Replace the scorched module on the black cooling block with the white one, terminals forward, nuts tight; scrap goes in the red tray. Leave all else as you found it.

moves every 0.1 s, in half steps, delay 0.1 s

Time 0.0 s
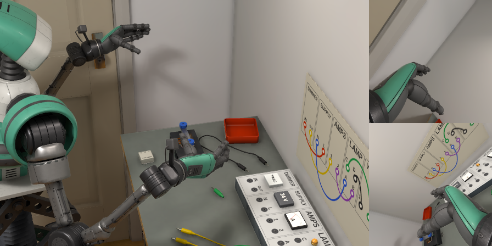C535 R511739579508504600598519491096t515488623i521606624m504606625r487607622l472604602e424794539 L462731709598508481479528406096t515512623i521394624m504394625r487393622l472396602e357802699

hold
R498492499 L498492499e508502476
R498476499e500480503 L497476500e520496437
R497458498501500498500e500464503 L496458499e525478414
R497450498e500454503 L496450499e525464414
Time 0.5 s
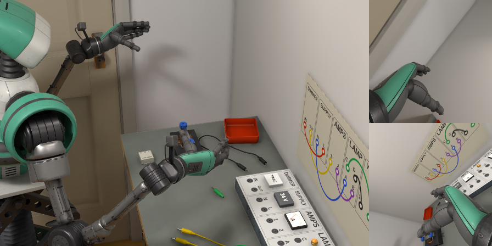C535 R511735579508504600598519491096t515488623i521606624m504606625r487607622l472604602e424792539 L462727709598508480479528406096t515512623i521394624m504394625r487393622l472396602e359802693

R498450499e503452500 L497450500e526456422
R500454503e501454498 L502458501500498500500e523454430
R502466504499500502500e497458500 L505470504e512456434
R503484502e494470505 L503486502e504462438
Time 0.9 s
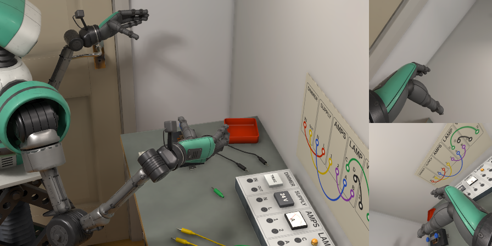C535 R510724579508504600598519492096t515488623i521606624m504606625r487607622l472604602e424782539 L461717709598508481479528406096t515512623i521394624m504394625r487393622l472396602e365793677

L502498501499500502500e503480457
Le504496481
hold
hold
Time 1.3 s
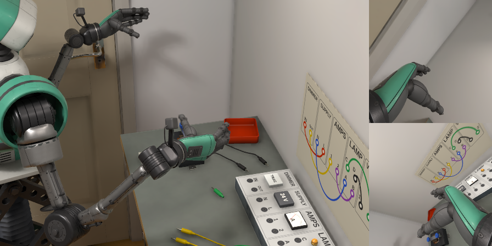C535 R510724579508504600598520492096t515488623i521606624m504606625r487607622l472604602e423778540 L462716709598508480479527406096t515512623i521394624m504394625r487393622l472396602e366788667

hold
hold
Ri501500500r500492501l500499501
Ri502500500m501500500r500462496l502480507
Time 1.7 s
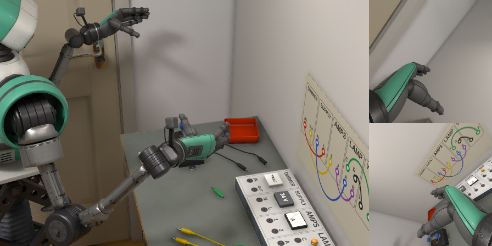C535 R511723579508504600598519492096t515488623i521606624m504606625r487606622l472604602e423779540 L462716709598508480479528406096t515512623i521394624m504394625r487393622l472396602e366788668

Rm502500500r502438470l505448498
Rm502500500r503449450l507439471
Ri501500500r503477453l505462452
Rl502489465
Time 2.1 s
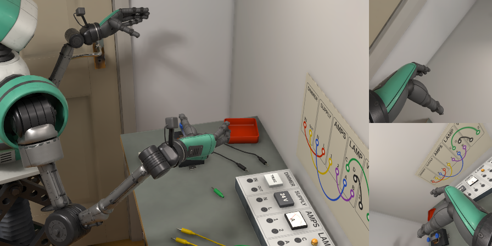C535 R511723579508504600598519492096t515488623i523606624m506606625r490541581l478541587e423778540 L462716709598508480479528406096t515512623i521394624m504394625r487393622l472396602e366788668

Rr500500492l500501484
hold
R498502509494496495500t500505501i500491501m500494500r500500499l500500497
R493510525482490487500t500511501i500486501m500489500
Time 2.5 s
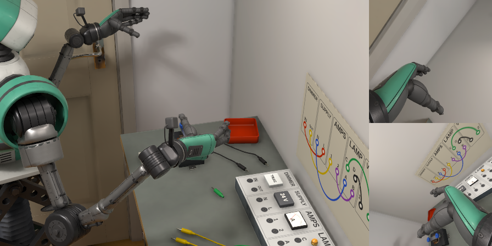C535 R511723579507505600598519492096t515488623i524605625m506606625r490540567l479539561e423778540 L462716709598508480479528406096t515512623i521394624m504394625r487393622l472396602e366788668

R491514536474486481500t500511501i500487500m500488500
R489516537474484478500t500512500i500489500m500488500
R488516539474484478500t500512500i500488500m500488500
R490516540474484478500t500512500i500488500m500488500
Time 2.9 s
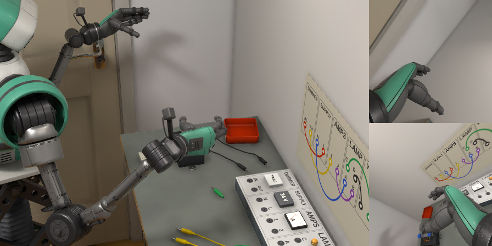C535 R508727586499522598600504500071t515503624i524587625m506590625r490540566l478539560e424777539 L462716709598508480479528406096t515512623i521394624m504394625r487393622l472396602e366788668

R490516540473484477500t500512500i500495500m500488500
R488514539473484477500t500504500i500496500m500495500
R488514539473486479500t500503500m500496500
R488516539473486479500t500499500i500499500m500499500
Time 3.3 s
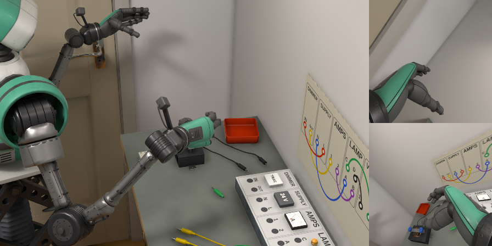C535 R506732594493542591599488513049t515514624i524578625m506578625r490540566l478539560e426776537 L462716709598508480479528406096t515512623i521394624m504394625r487393622l472396602e366788668

R487516540474484478500t500511499i500495500m500494499r500500499l501500499
R487516540474484478500t500502500i500499500m500499500r499500500l501500500
R487516540473484479500t500508499i500496499m500496499r500500499
R487516540473484479500t500497500i500502500m500502500r500500501
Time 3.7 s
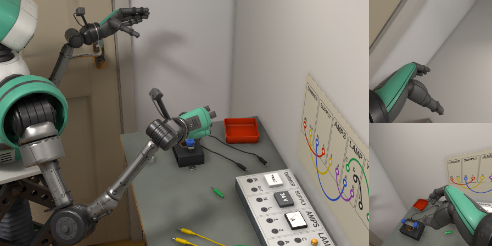C535 R503736603492560579593477527040t515519624i524574625m506575625r490540566l479539559e428773535 L462716709598508480479528406096t515512623i521394624m504394625r487393622l472396602e366788668

R487514540474484478500
R487516540474484478500
R487518540474486478500
R487516540474486478500
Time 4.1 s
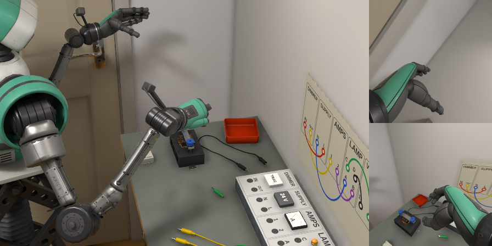C535 R501740611494576565585470543044t515517624i524576625m506576625r490540567l479539560e432769532 L462716709598508480479528406096t515512623i521394624m504394625r487393622l472396602e366788668

R487516540474484478500
R487518540473484479500r500500499
R486518542473484479500
R486516542474484478500
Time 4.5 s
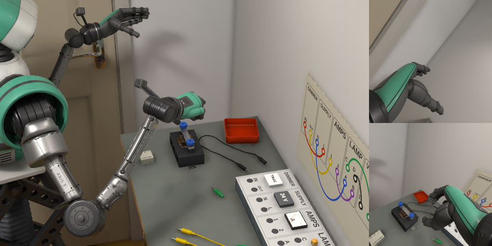C535 R498745620501588548574467559044t515517624i524576625m506576625r490540566l479539560e437763530 L462716709598508480479528406096t515512623i521394624m504394625r487393622l472396602e366788668

R487518540474484478500
R487520540474486478500
R488522539474486478500
R491524538474484478500
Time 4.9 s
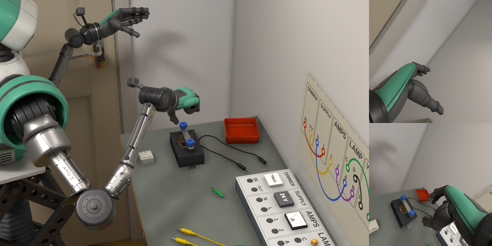C535 R496749628512595530561469573044t515517624i524576625m506576625r490540566l479539560e444755529 L462716709598508481479528406096t515512623i521394624m504394625r487393622l472396602e366788668

R495532539475484483500
R503544542475488493500
R516558542478492506500
R529572537480496520500
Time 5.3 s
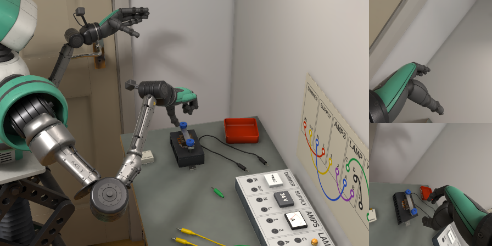C535 R496758636518598513551480584044t515517624i524576625m506576625r490540566l479539560e452752535 L462716709598508481479528406096t515512623i521394624m504394625r487393622l472396602e366788668

R534574531481500526500
R530560523486500522500 L500500500
R520538513492500514500
R508516503
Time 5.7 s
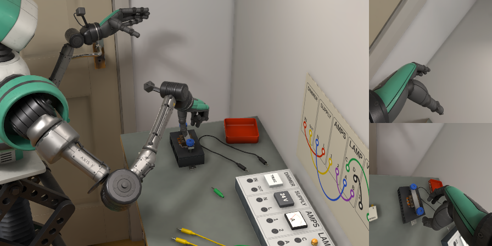C535 R502772642501600501551499586044t515517624i524576625m506576625r490540566l479539560e458756548 L462716709598508481479527406096t515512623i521394624m504394625r487393622l472396602e366788668

R500502500
hold
R500500500500500500500
R500500500
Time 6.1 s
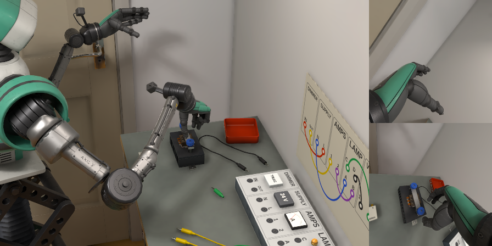C535 R502773642500600500552500586044t515517624i524576625m506576625r490540566l479539560e458757550 L462716709598508480479528406096t515512623i521394624m504394625r487393622l472396602e366788668

R492510504
R480530507
R474546508
R485550504
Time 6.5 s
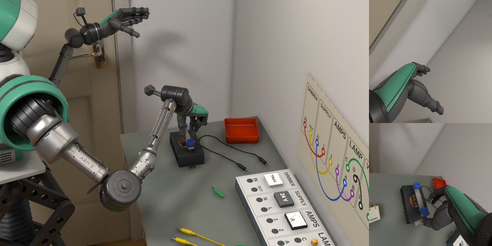C535 R500778643500600500552500586044t515517624i524576625m506576625r490540566l479539560e457758550 L462716709598508480479528406096t515512623i521394624m504394625r487393622l472396602e366788668

R494538501
R498518499
hold
hold
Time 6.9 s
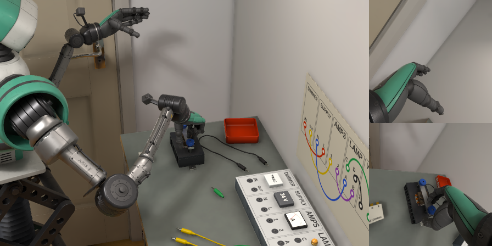C535 R499784643500600500552500586044t515517624i524576625m506576625r490540566l479539560e455760548 L462716709598508480479528406096t515512623i521394624m504394625r487393622l472396602e366788668

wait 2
R500500500
R500504500
R499508502
R499508502
R500498500
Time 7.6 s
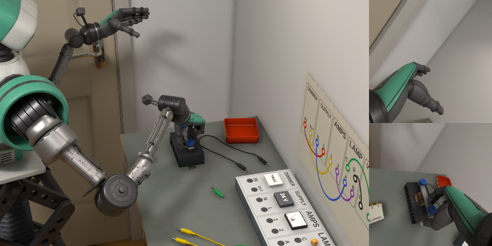C535 R499785643500600500552500586044t515517624i523576625m506576625r490540566l479539560e455760548 L462716709598508480479528406096t515512623i521394624m504394625r487393622l472396602e366788668

hold
R500500500
hold
hold
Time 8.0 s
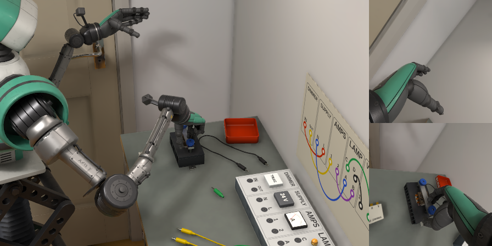C535 R499784643500600500552500586044t515517624i524576625m506576625r490540566l479539560e455760548 L462716709598508480479528406096t515512623i521394624m504394625r487393622l472396602e366788668

hold
R504498498t500503500i500497500m500497500
R510498497t500505500i500495500m500496500
R514496495i500495500m500496500
R511496496t500504500i500495500m500496500
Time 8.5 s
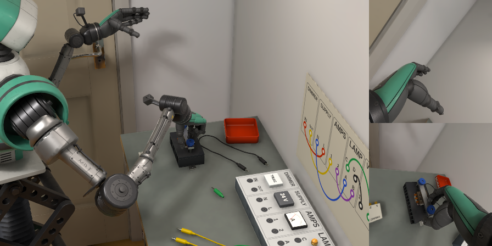C535 R500784643500600500552500586037t515520624i524572625m506573625r490540566l479539560e455760548 L462716709598508480479528406096t515512623i521394624m504394625r487393622l472396602e366788668

R507498498t500503500i500495500m500496500
R501498498t500503500i500497500m500496500
R494498491t500503500
R486498485t500504499i500497499
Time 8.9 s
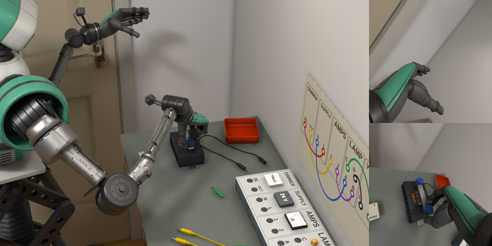C535 R501784642500600500552500586029t515524624i524567625m506568625r490540566l479539560e455760548 L462716709598508480479528406096t515512623i521394624m504394625r487393622l472396602e366788668

R475500493500502500500t501515496i499491498m500493498r500501498l500500498
R467502510t502525492i498484496m500485495r500500497l500500497
R485502529t503526491i498483495m500480493r500500497
R511500538t499487504i501508502m500495499r500500502l500500502
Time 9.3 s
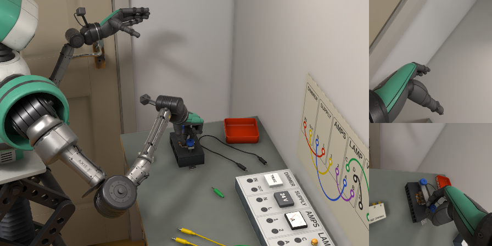C535 R497784643500600500552500585004t517544619i522556623m507569625r490540564l479539557e454760546 L462716709598508480479527406096t515512623i521394624m504394625r487393622l472396602e366788668

R530498517r500500502l500500502
R536500489t498482505r500500502
R540500477t498492501r500500501l500500501
R541500473t493496501
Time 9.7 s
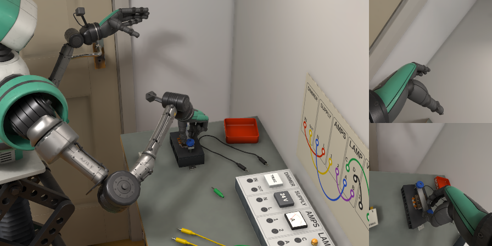C535 R502784645499600500552500585025t523526624i524567626m506567625r490540565l479539559e456761552 L461716709598508480479527406096t515512623i521394624m504394625r487393622l472396602e366788668

R519502462t490502500
R487502458t494505499
R467500480t500502500
R462498511t502502500
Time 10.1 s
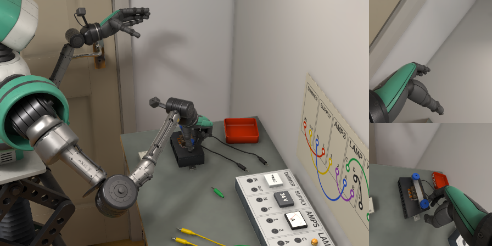C535 R504784638500600500553500585029t513525624i524572626m506567625r490540566l479539560e455759546 L462716709598509480479527406096t515512623i521394624m504394625r487393622l472396602e366788668

R455500523t502501500i500492498
R457500523i500489498
R480502533i500493499m500493499
R513502540i500499500m500491498
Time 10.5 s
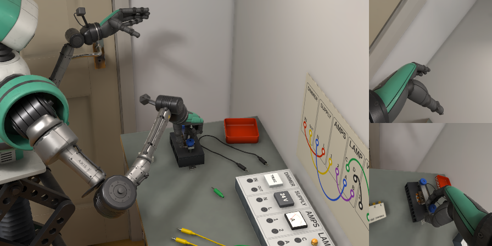C535 R497784643500600500552500585027t515527624i524566625m506572626r490540566l479539560e454760546 L462716709598508480479527406096t515512623i521394624m504394625r487393622l472396602e366788668

R533498520i500502500
R536500492m501500500
R537498478m500501500
R537498475
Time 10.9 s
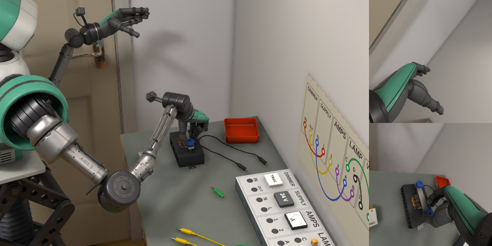C535 R502784645499600500552501585029t519522625i524567625m507566625r490540566l479539560e456761552 L462716709598508480479527406096t515512623i521394624m504394625r487393622l472396602e366788668

R515500466t495507499
R486500459
R467500480t500501500
R461498508i500498500
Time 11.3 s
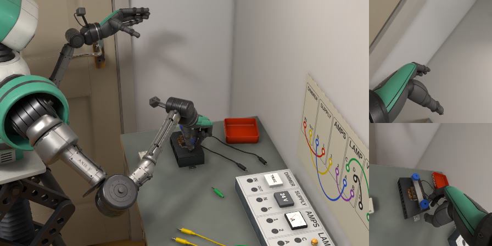C535 R504783638500600500553500585027t514527624i524572626m506567625r490540566l479539560e455759546 L462716709598508480479527406096t515512623i521394624m504394625r487393622l472396602e366788668

R455500523i500492499
R457502523i499490499m500499500
R482502534m501493499
R513502540i500499500m500491499
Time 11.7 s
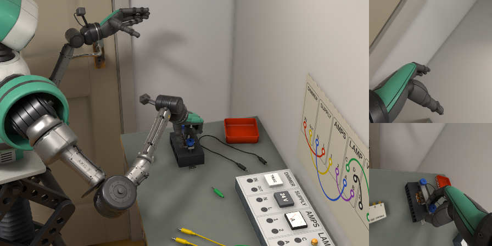C535 R497783643500600500552500585027t515527625i524566625m506572626r490540566l479539560e454760546 L462716709598508480479527406096t515512623i521394624m504394625r487393622l472396602e366788668

R531500519i500502500m500496499
R534500491m500500499
R539498479m500502500
R538498476
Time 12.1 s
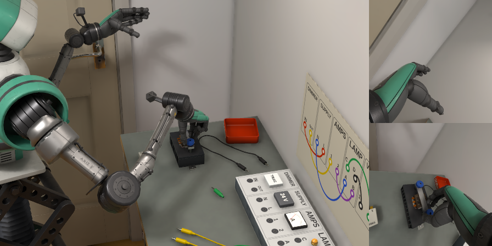C535 R502784645499600500552501585029t519523625i524567625m506566625r490540566l479539560e456761551 L462716709598508480479527406096t515512623i521394624m504394625r487393622l472396602e366788668

R515498466t495507498
R486500459t497507498
R467500480t499502499
R461498508t501499500
